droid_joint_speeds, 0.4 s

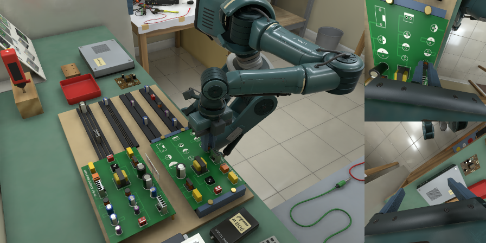R joints 116 55 -97 112 -71 97 -122, 401 -229 218, 0 0 -100, 0 100 0, 110. L joints 91 120 -95 129 -93 87 -60, 211 481 67, 0 0 -100, -93 -36 0, 13. Torso joints 342. Base. Camera 371 1035 656, -12 -74 -66, -99 15 0

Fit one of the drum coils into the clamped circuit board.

[0.00, 0.00, 0.00, 0.00, 0.00, 0.00, 0.00, 0.00, -0.01, -0.02, -0.04, -0.02, -0.03, -0.05, 0.00, 1.00, 0.000, 0.000, 0.000, 0.000]
